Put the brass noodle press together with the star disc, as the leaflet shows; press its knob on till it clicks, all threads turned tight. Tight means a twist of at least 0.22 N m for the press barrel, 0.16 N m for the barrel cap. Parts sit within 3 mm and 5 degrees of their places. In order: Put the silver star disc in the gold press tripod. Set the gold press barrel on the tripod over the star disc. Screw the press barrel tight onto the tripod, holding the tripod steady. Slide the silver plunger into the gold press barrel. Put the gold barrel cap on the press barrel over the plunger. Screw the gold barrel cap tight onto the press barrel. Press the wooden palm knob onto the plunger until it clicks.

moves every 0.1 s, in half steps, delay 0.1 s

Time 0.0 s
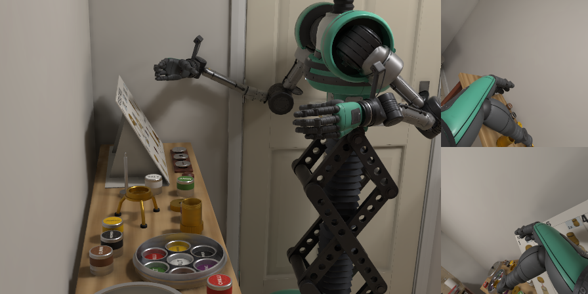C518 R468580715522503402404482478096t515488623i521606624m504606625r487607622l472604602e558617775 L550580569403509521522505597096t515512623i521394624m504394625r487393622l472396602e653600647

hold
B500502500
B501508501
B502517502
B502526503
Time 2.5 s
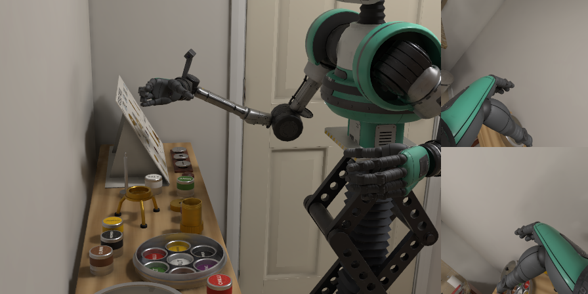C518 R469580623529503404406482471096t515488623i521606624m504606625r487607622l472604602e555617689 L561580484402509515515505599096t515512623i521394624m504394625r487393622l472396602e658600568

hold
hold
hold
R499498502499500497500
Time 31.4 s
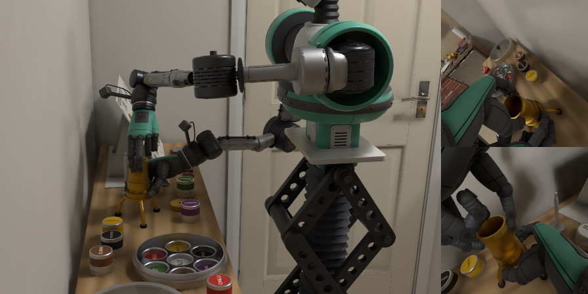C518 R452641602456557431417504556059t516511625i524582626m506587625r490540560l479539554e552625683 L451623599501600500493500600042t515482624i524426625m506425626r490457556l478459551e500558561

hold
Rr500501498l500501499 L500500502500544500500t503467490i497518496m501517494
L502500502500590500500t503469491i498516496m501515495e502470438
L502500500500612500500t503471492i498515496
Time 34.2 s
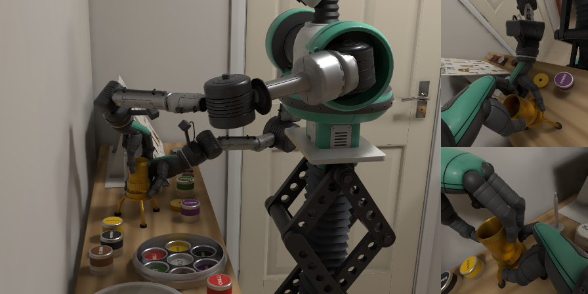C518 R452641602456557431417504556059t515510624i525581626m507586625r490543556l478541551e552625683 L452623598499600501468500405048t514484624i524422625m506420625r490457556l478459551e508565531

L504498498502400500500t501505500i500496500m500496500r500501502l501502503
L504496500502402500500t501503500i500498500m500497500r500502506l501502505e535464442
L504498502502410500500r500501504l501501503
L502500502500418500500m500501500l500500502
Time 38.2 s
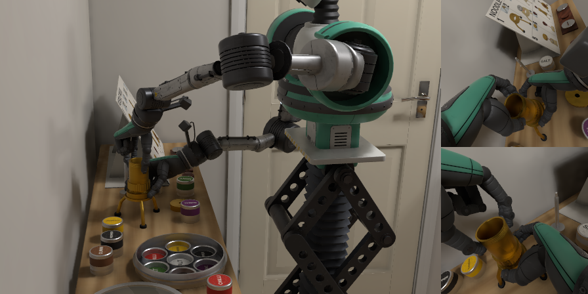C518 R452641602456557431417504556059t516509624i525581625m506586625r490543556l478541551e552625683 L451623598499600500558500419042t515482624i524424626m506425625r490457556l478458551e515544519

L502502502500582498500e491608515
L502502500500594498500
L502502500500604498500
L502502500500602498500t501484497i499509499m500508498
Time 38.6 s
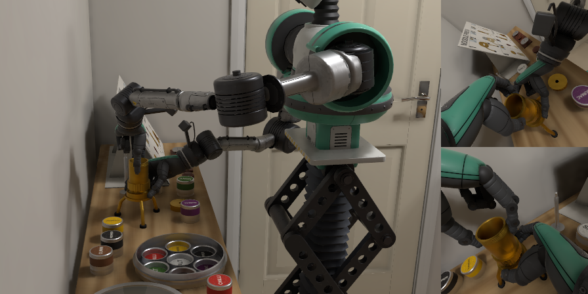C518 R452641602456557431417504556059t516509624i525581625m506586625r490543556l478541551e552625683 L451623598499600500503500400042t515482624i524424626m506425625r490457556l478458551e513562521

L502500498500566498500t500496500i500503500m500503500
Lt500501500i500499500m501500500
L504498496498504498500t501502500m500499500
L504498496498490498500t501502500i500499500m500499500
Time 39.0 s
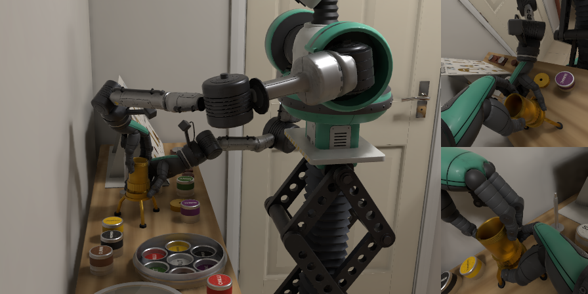C518 R452641602456557431417504556059t516510624i525581625m506586625r490543556l478541551e552625683 L451623599500600501465501406046t514483624i524422626m506423626r490457556l478458551e508565532

L502498496498452500500t501503500i500498500m500499499
L500500496498412500500t500505500i500495500m500496499r500501502l500501501e538482426
L502500498500398500500r500502503l500501503
L502500498502400500500m501498499r501503504l501502506
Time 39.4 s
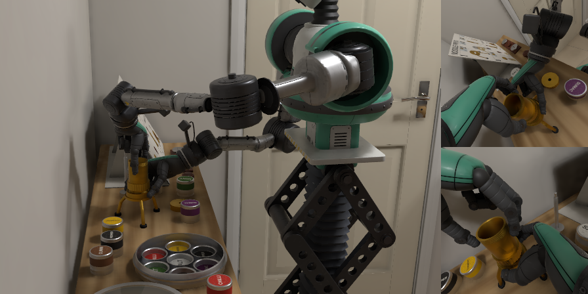C518 R452641602456557431417504556059t516510624i525581625m506586625r490543556l478541551e552625683 L451623598500600499503499400054t515487624i524418626m506418625r490458557l478459551e511564525

L504500500502408500500i500501500m501500500r500501506l500500504e524454461
L502498502500416502500l500500502
L502498502500422502500r500500504l500500502e507474490
L502500502500420500500
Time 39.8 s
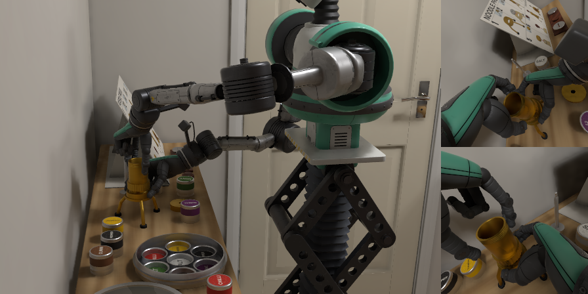C518 R452641602456557431417504556059t516510624i525581625m506586625r490543556l478541551e552625683 L451623598500600499561499421056t515488624i524418626m507418625r490459563l478460556e516555516

L502500500500416500500r500500502
L500500502500410502500l501500502
L498498502500400502500
Rt500538491i497482497m500482496 L498500502500390502500i499501499e461512556
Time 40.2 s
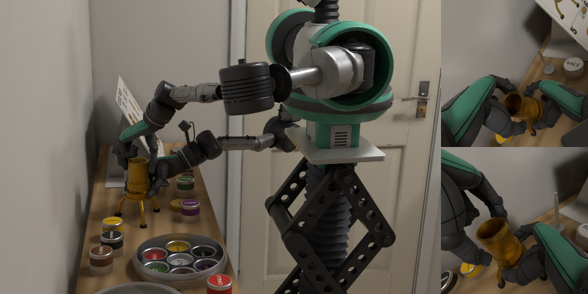C518 R452641602456557431417504556059t516510624i525581625m506586625r490543556l478541551e552625683 L452624598501600500595499469056t515488624i524418626m507418625r490460566l478460558e516556517

L498500502498386500500l500501501
L500500502498386500500
L500498502498388500500i500499500e459524594
R502500500 L500498502498386500500
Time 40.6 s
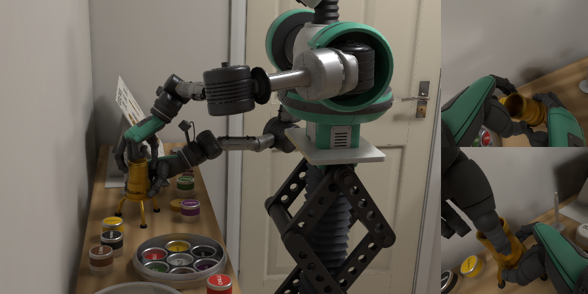C518 R452641602456557431417504556059t515510624i523581625m506586625r490543556l478541551e552625683 L451624598500600501589499546056t515488624i523419625m507418625r490460566l478461560e508559530

L500498504498386500500e472520602
L502502504500386498500t500496500i500504500m500504500e476498600
L500500502500388498500t500495500i500505500m500505500e481472595
L500498500500400500500t500495500i500505500m500505500e488472579
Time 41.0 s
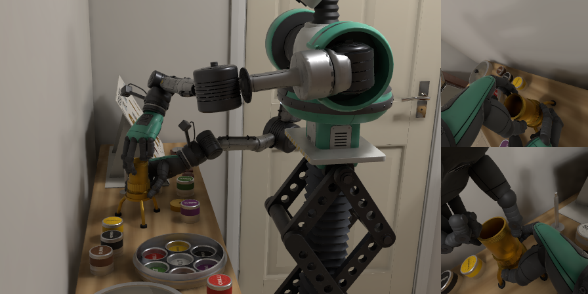C518 R452641602456557431417504556059t515510624i523581625m506586625r490543556l478541551e552625683 L451624599500600501529499596052t515487624i523420625m507420625r490460566l478461560e502562549

L500496500498440500500t500496500i500504500m500505500
L502500500t500501500i500504500m500505500
Lt501500500i500499500m500501500
Lt501490499i500503500m499504499r500500499l501500499
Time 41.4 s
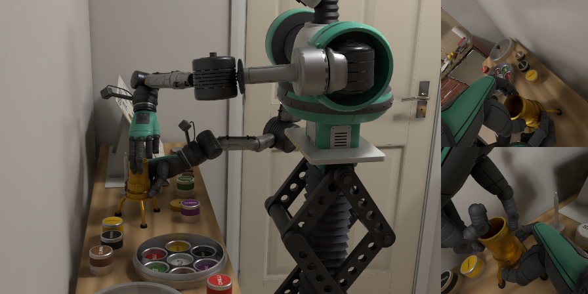C518 R452641602456557431417504556059t515510624i523581625m506586625r490543556l478541551e552625683 L451624599500600500493500600047t514485624i524424625m507424626r490460566l478461560e500559560

L500500502502514500500t502481497i499508499m499508497r500500497l501500497
L500498502502552500500t502476495i499511498m499511496
L502498500500590500500t501478495i499512498r500500497l501500497e504466436
L502498498500610502500t501478495i499513498m500513497r500500497l501499497
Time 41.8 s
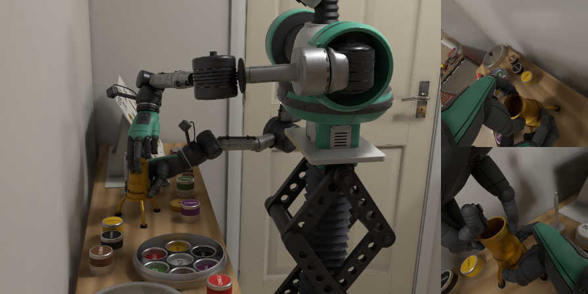C518 R452641602456557431417504556059t515510624i523581625m506586625r490543556l478541551e552625683 L451624599500600501516499599043t515482624i524424625m505425625r490460563l479461557e501558557

L502498498500612500500e515458417
L502498498500612500500m501512497r500500497l500500498
L502500500500612500500l500500498e529470412
L502500498500612500500t500477495r500499497l500500498
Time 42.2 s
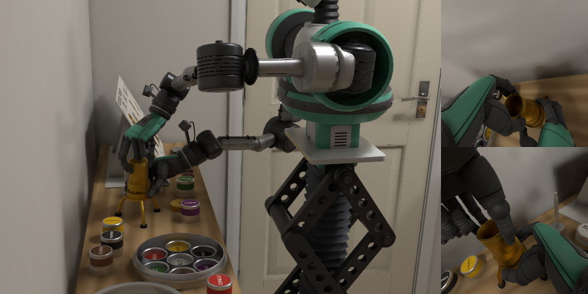C518 R452641602456557431417504556059t515510624i523581625m506586625r490543556l478541551e552625683 L451623599500600501582500557043t516482624i524424625m506425625r490460560l479460554e503550541

L504500498500612498500e541480416
L504500498500612498500r500499498l500499499
L502502498502606500500
L502502498502592500500e526482462
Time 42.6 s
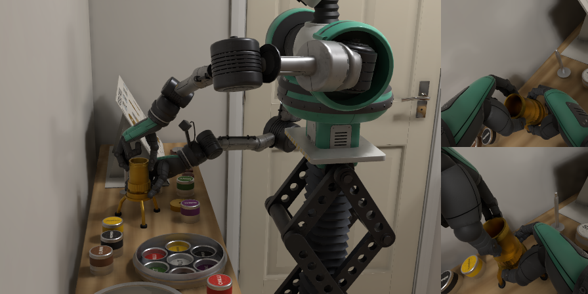C518 R452641602456557431417504556059t515510624i523581625m506586625r490543556l478541551e552624683 L451623599500600499598500482043t515482624i524424625m506425625r490459557l479460552e511546524

L502502498502580498500t500478495r499499499l500499499
L502502498500572498500
L500502498500568498500
L500502498500566498500
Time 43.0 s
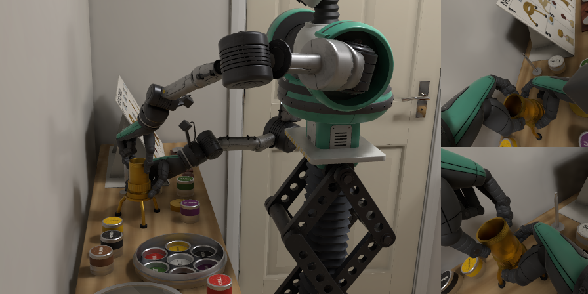C518 R452641602456557431417504556059t515510624i523581625m506586625r490543556l478541551e552625683 L451623599499600499569500428043t514481624i524424625m506424625r490458556l478458551e515544519

L500502498502566498500e500568492
L500500500502574498500e498598500
L500500498500586496500e489604523
L500500498500598496500
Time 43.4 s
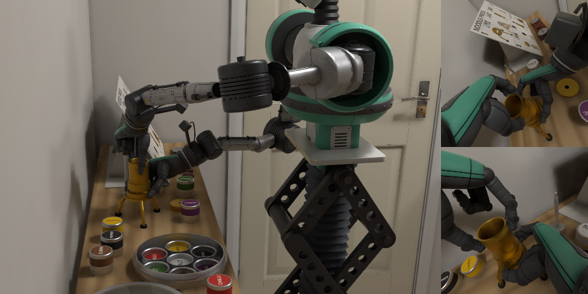C518 R452641602456557431417504556059t515510624i523581625m506586625r490543556l478541551e552625683 L451624599499600500532500405043t514481624i524424625m506424625r490458556l478458551e515555518

L500502500500608498500
L502500500502592500500t501488498i499507499m500507498
L502498498500552500500t500499500i500501500m500501500
Lt500501500i500499500m500499500
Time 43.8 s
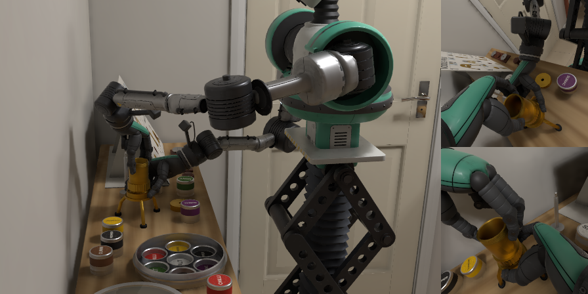C518 R452641602456557431417504556059t515510624i523581625m506586625r490543556l478541551e552625683 L451624599500600501467501406043t513482624i524424625m506424625r490458556l478458551e509566530

L502496496t501501500i500498500m500498500
L502498498500480500500t501502500i500498500m500499500
L500498498500438500500t501502500i500497500m500499500e525486444
L502500498500406500500t501505500i500496500m500496500r500501502l500501501
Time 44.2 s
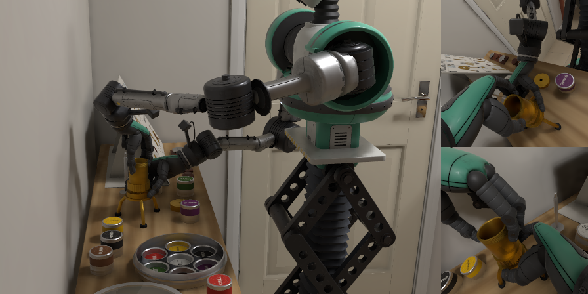C518 R452641602456557431417504556059t515510624i523582625m506586625r490543556l478541551e552625683 L451624599501600500473500404048t514484624i524421625m506421626r490458556l478458551e508566531

L502500496500398500500t501504500m500496499r500501506l501502505
L502500498500404500500l500501504
L502498502500412502500m500500499
L502498504500418502500m500501500r500500502l500500502
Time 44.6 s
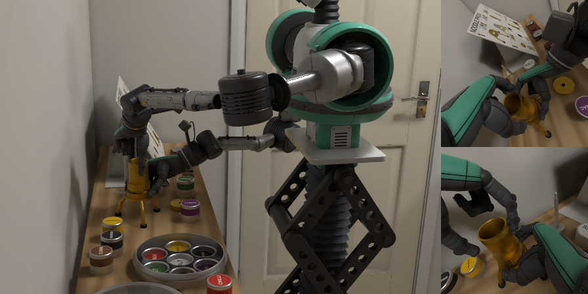C518 R452641602456557431417504556059t515510624i523582625m506586625r490543556l478541551e552625683 L451624598501600499540499409056t515488624i524418625m506417625r490459562l478460555e515561518

L502500502502420500500i499501500r500500502
L502502500500418500500r500500502
L502500500500414500500r500500502l501500502
L500498502500408502500i500501500m500501500r500500502
